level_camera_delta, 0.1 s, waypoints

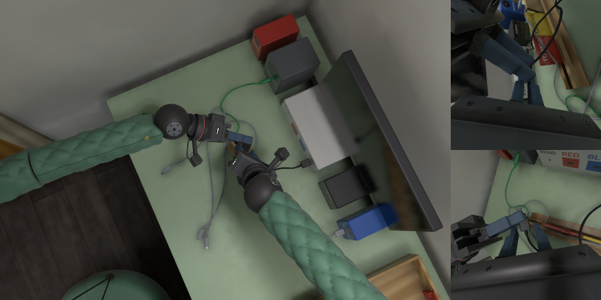R 73 1212 187, -14 80 59, 83 42 -37, 33. L 76 1214 219, 90 41 -14, -38 91 18, 9. Base. Camera 2133, 2 99 16, 100 -2 0

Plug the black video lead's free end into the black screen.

R500500500500501500467 L500500500500500500491 B500500500
